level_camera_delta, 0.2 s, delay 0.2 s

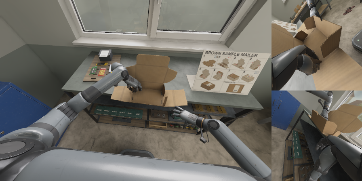R 292 634 238, -23 94 23, -68 -33 65, 95, tips 18 -25 117, 26 76 120, 6 96 124, -22 143 98. L -29 559 444, -9 98 16, -98 -12 14, 21, tips 18 -47 119, 25 -62 122, 6 -108 124, -17 -92 121. Base. Head 5 52. Camera 1443, 0 79 62, 100 0 0

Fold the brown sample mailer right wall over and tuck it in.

R495452524496487495501t500499500i500506502m500503500r500501500 L496512498498501505485t502488494i499511495m500505502r500500500 B500500500
